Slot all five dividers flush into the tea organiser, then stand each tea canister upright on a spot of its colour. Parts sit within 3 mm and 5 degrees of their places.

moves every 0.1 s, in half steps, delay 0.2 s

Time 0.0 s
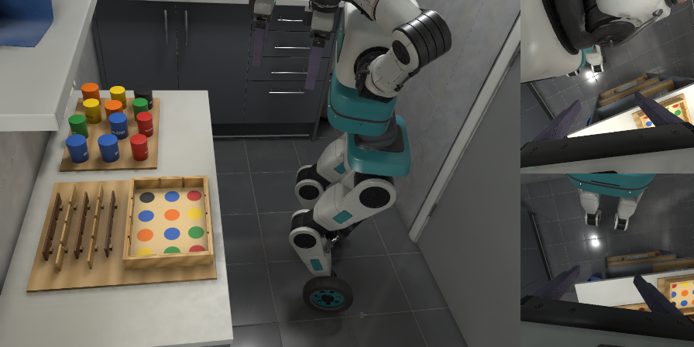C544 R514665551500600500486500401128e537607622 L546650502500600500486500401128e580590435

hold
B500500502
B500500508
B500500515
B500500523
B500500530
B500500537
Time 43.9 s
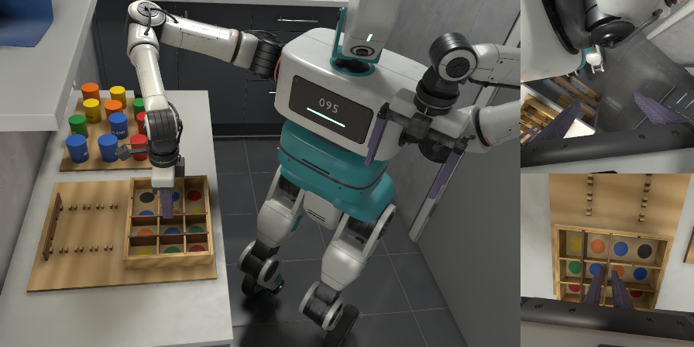C544 R459711432503600500496501600020e441625504 L583650408500600500580500440128e658590406

R411500488497560484500
R410500486495560485500
R407500485493560485500
R407500485492560486500
R407498483488560488500e497512503
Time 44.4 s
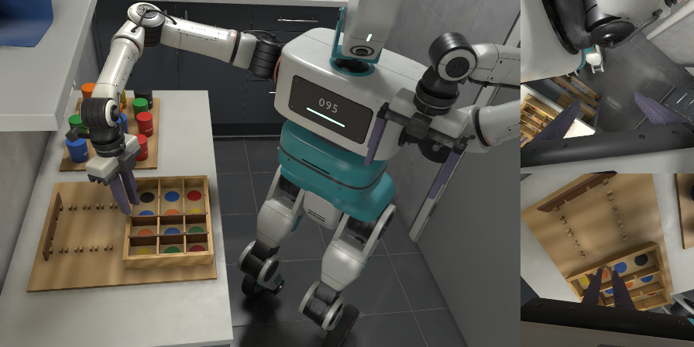C544 R434710429517598491550500587023e440630507 L583650408500600500580500440128e658590406

R406498481486560489500e498510501
R404500482487560491500
R404502482486558493500
R407504483484556494500
R415506486485552496500
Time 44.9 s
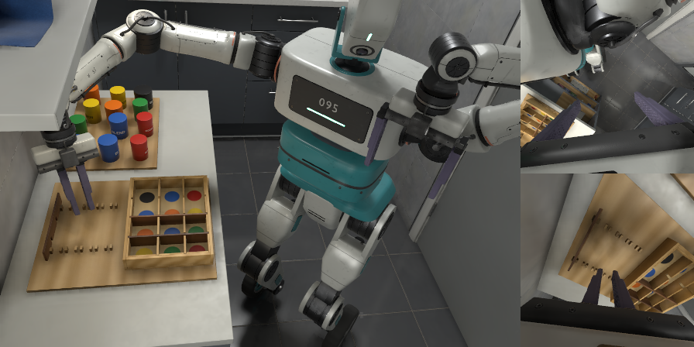C544 R408709424516594469589500545023e439634506 L583650408500600500580500440128e658589406

R434514490488540499500
R456520491494526501500
R478520495496512502500
R493514499498504501500
R498510501
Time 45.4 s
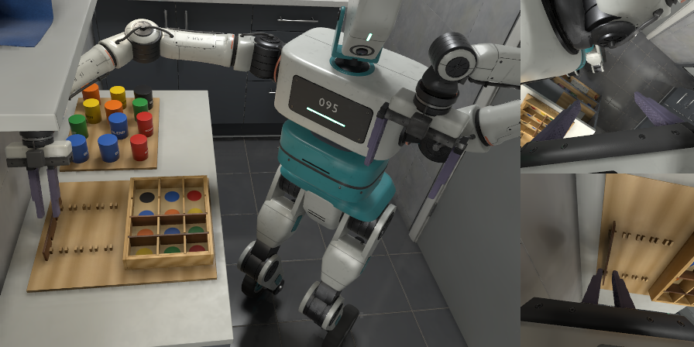C544 R392713422506590457599500514023e439639504 L583650408500600500580500440128e658589406

R500504500
R502502499
hold
hold
R501520502
R501540502
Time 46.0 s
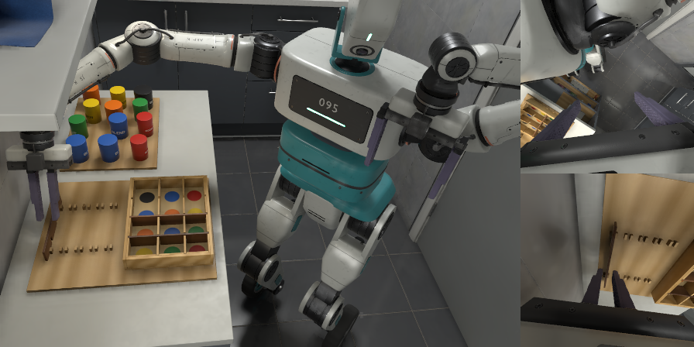C544 R392715422506590456599500514023e439640505 L583650408500600500580500440128e658589406

R500542500
R500532500
R500518500
R500506500
hold
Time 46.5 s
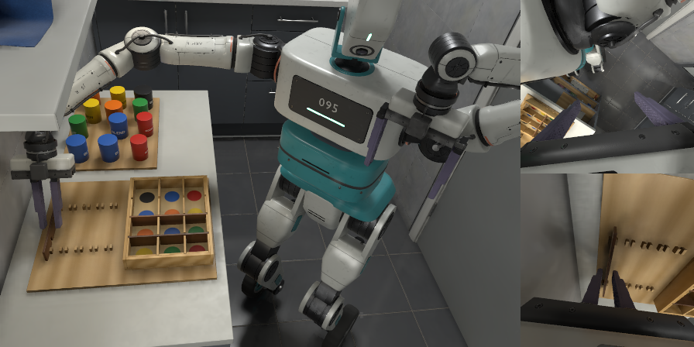C544 R392723422506590457599500514023e439644503 L583650408500600500580500440128e658589406

R500500500500500500477
hold
hold
hold
hold
hold
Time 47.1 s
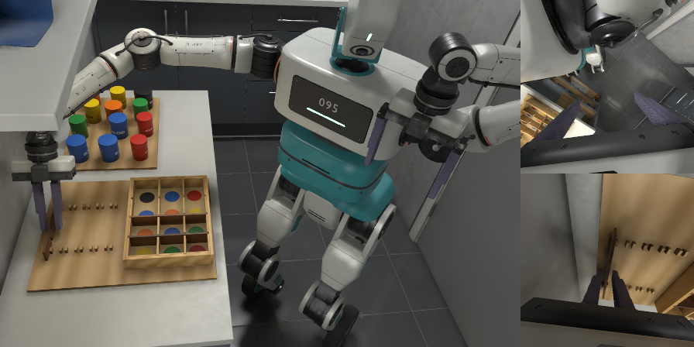C544 R392724422506590456599500514005e439644503 L583650408500600500580500440128e658589406

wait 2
R500492500
R500482500
R500470500
R505460502
R529458506
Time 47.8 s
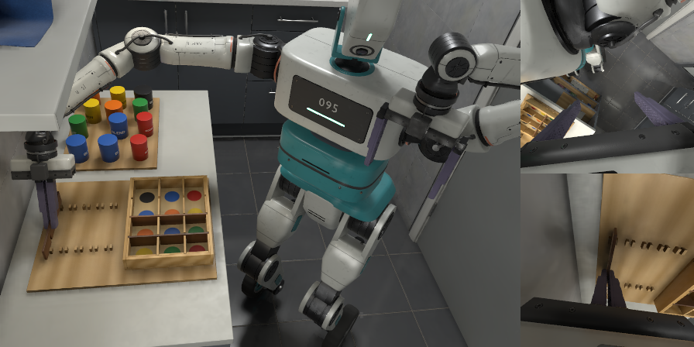C544 R392721422506590456599500514004e439642504 L583650408500600500580500440128e658589406

R557460509
R580458512500494500500
R592458518500486500500e508470560
R599466523501468497500
R600478531501450497500
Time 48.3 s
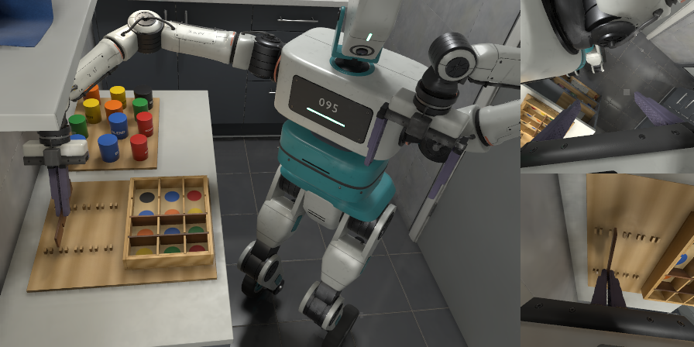C544 R406709424506590456599501517004e440634519 L583650408500600500580500440128e658589406

R592486533501440497500
R584492534501436497500
R579498532501434497500
R572502533502434499500
R568500533500436500500
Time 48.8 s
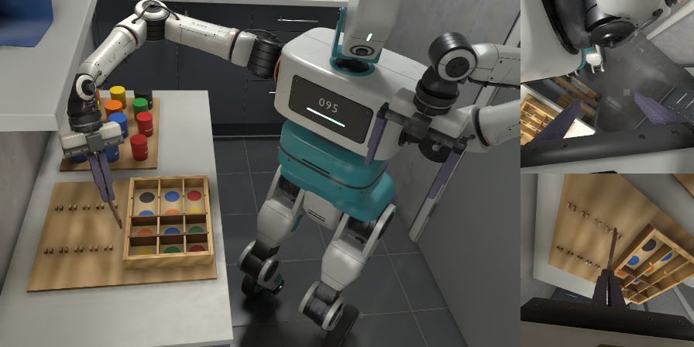C544 R431705433527590465578501562004e441634525 L583650408500600500580500440128e658589406

R567500535499436498500
R567500535501436497500
R564502534502436499500e498490481
R559504533500440500500
R554508531500446500500
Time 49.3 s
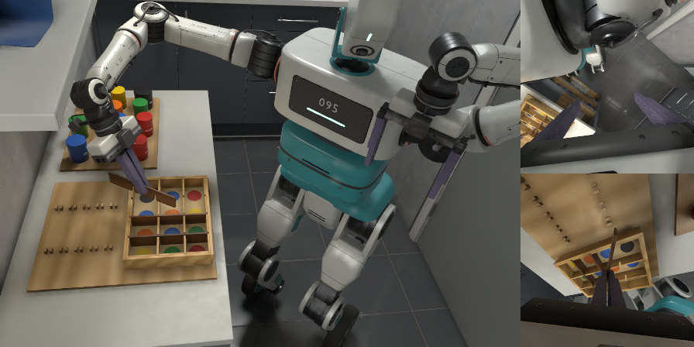C544 R450705442542590488527500596004e440634522 L583650408500600500580500440128e658589406

R542518525500456500500
R527524516500470500500
R515520509502486499500
R505514502
R500508500
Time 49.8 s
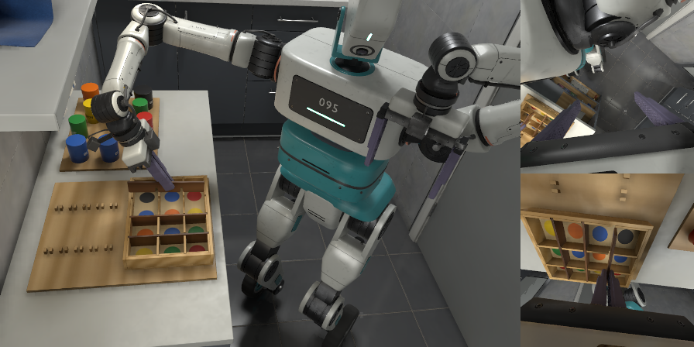C544 R462709449543590506486500599004e440635518 L583650408500600500580500440128e658589406

R498504501
R498502501
hold
hold
R499502498499500494500
